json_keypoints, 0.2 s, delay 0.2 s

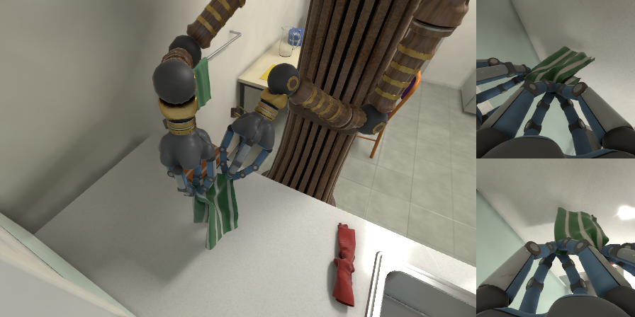R 719 -66 1176, 14 12 -98, -45 89 5, 6, tips 0 -8 179, 14 1 180, 0 17 179, -10 1 179. L 614 -23 1169, 67 -9 -73, -68 -45 -57, 4, tips 0 9 178, 12 1 179, 1 -15 179, -12 1 179. Camera 936 250 1701, -53 -40 -75, -61 79 0
{"right": {"points": [702.4, -80.7, 1293.5, 725.2, -77.3, 1175.0, 713.6, -54.2, 1176.3], "thumb": [0.0, -8.1, 178.9], "index": [14.5, 1.4, 179.7], "middle": [0.2, 17.4, 179.5], "ring": [-10.2, 1.0, 178.7]}, "left": {"points": [532.9, -12.2, 1257.1, 605.4, -27.9, 1162.0, 621.9, -17.1, 1175.9], "thumb": [0.0, 8.6, 178.3], "index": [11.9, 1.4, 178.5], "middle": [1.0, -15.2, 179.3], "ring": [-11.8, 1.5, 179.2]}}

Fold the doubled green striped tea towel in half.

{"right": {"points": [690.1, -129.6, 1306.6, 713.2, -118.2, 1189.0, 707.7, -99.1, 1191.5], "thumb": [0.0, 8.0, 169.2], "index": [-11.0, -0.1, 163.7], "middle": [0.3, -6.8, 164.7], "ring": [12.7, -0.3, 163.5]}, "left": {"points": [535.1, -21.7, 1271.5, 605.9, -42.7, 1176.3, 620.8, -37.0, 1188.3], "thumb": [0.0, -5.6, 169.5], "index": [-9.7, 0.2, 164.3], "middle": [0.2, 8.7, 164.5], "ring": [11.9, 0.4, 163.6]}}
